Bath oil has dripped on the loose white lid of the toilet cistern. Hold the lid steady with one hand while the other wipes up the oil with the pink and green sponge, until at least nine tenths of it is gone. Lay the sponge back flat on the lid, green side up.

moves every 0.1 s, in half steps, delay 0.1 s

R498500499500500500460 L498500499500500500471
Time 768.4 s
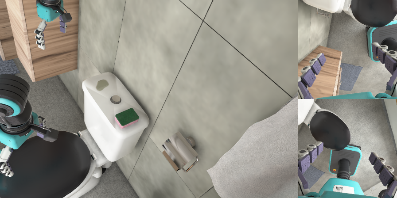C549 R456670328500600500462500408116e360566324 L445667446500600500461500408116e363552412

R506506510500494496460 L514504489500496500500
R518516522501486489460 L540510473500490500500
R531526536501478480460 L571518457500484500500
R540530545502472474460 L593522444500478500500
R543530548502468470460 L606524437500472500500
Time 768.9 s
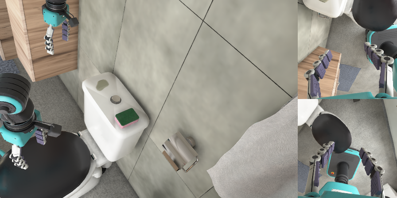C549 R460674333509600501472503404060e361566325 L455669441500600500469500405087e371554413

R543530548503464468460 L611526430500468500500
R540528545501464467464 L613528431499466497500
R538528544500464469500 L614528430499464497500
R538526544500464469500 L613528431499462497500
R538526544502464470500 L613528431499460497500
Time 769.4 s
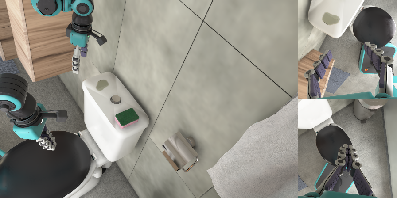C549 R469679342528596506496507400000e362567328 L477674428500600500491500400087e386561412

R538526544503464468500 L613528431500460500500
R537526543503464468500 L613528431500460500500
R537528546503464468500 L613530431499458497500
R539528547503464468500 L613534431499456497500
R542530550503464468500 L612536433499454497500
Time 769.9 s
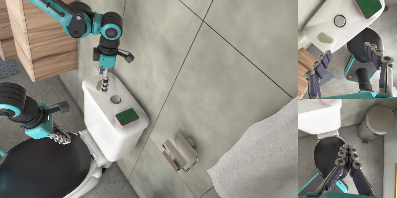C549 R477685351546587517524506403000e366570329 L501680413499600500520501402087e404574408

R544532551502464470500 L608538436499454497500
R546534555502470474500 L602542439499454497500
R548536556501478480500 L593548444499454497500
R539528547 L574552454501462498500
R522518527 L555554467501474498500
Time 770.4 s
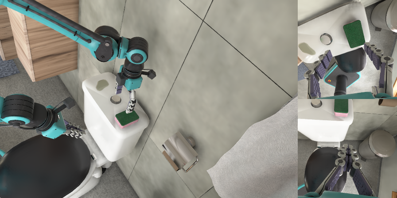C549 R487692363556577529545500411000e374578332 L523689400499600500552500414087e420594403

R506506510501498498500 L532544480
L513526491499494497500
hold
hold
hold
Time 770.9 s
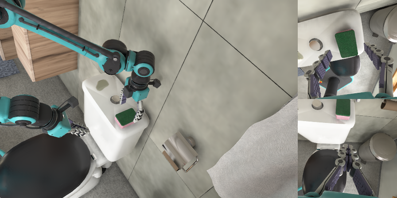C549 R489693365557577530546500411000e376581333 L529696397500600500559500419087e426606401

hold
hold
hold
hold
L494520499
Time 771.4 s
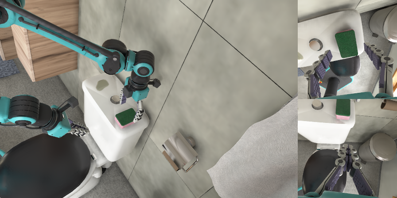C549 R489693365557577530546500411000e376582333 L529696397500600500559500419087e426606401

L494542499
L494556499
L496556500
L496546500
R496500500 L496534500
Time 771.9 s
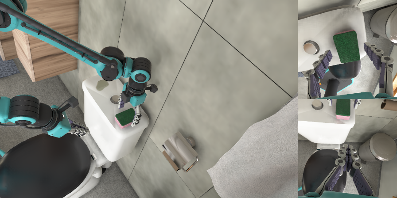C549 R489693365557577530546500411000e376581333 L528706397500600500559500419087e427610401

L498520499
L498510499
hold
L498500499500500500460
hold
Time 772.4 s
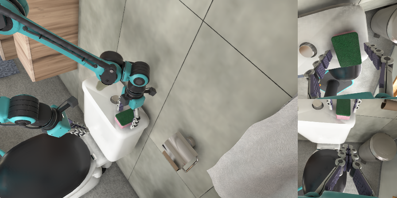C549 R489693365557577530546500411000e376581333 L528708397500600500559500419087e428612401

hold
hold
hold
hold
hold
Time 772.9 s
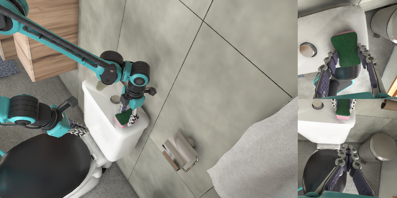C549 R489693365557577530546500411000e376581333 L528708397500600500559500419048e428612401

hold
hold
hold
L497498501
L494480504
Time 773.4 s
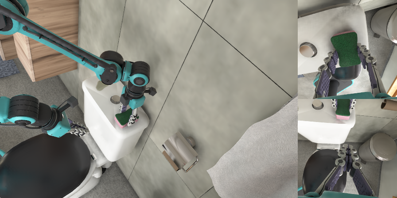C549 R489693365557577530546500411000e376581333 L528708397500600500559500419048e428612401

R501502503 L490460511
R512502520 L478442527
R526502538 L466438546
R541504561 L453448563
R552506575 L444464575
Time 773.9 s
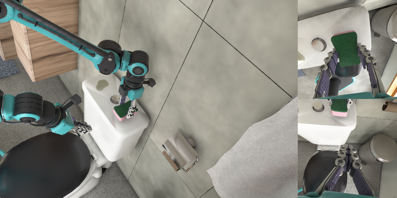C549 R492693369557577530546500411000e377583334 L524699402500600500559500419048e425604402

R562508590 L439478581
R570512598 L439488586
R572520601 L436496587
R570530598 L436500587
R562542582 L436506587
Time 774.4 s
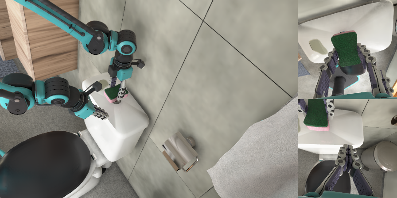C549 R507697390556577529546500411000e385598345 L511695421500600500559499419048e416588412

R549550567 L437512585
R536556545 L440522580
R523554530 L445530573
R512546515 L458538557
R508536506 L471540539
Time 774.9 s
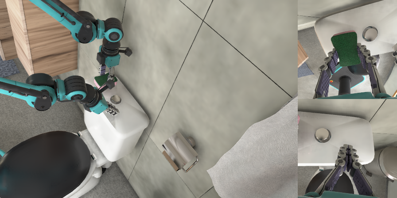C549 R515707400557577530546500411000e389613349 L500699437500600500559500419048e412585418

R504522502 L484530519
L491518509
hold
R498506499 L498502499
hold
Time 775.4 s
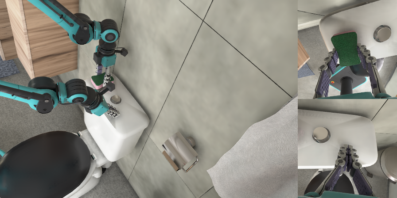C549 R516710401557576530546500411000e390617350 L497704441500600500559500419048e413586421

hold
hold
hold
hold
hold
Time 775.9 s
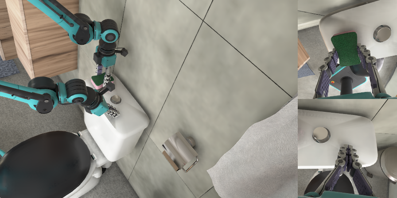C549 R516710401557576530546500411000e390617350 L497704440500600500559500419048e413586420

L501514498
R498508499 L501528498
L498532499
L497528501
L497516510
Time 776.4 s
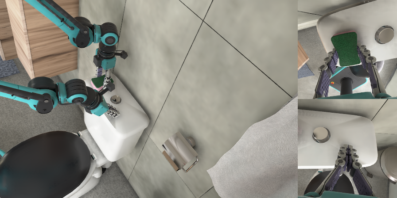C549 R516710401557576530546500411000e390617350 L497708440500600500559500419048e414588421

L493510519
L482506527
L472506529
L476504508
L490504484
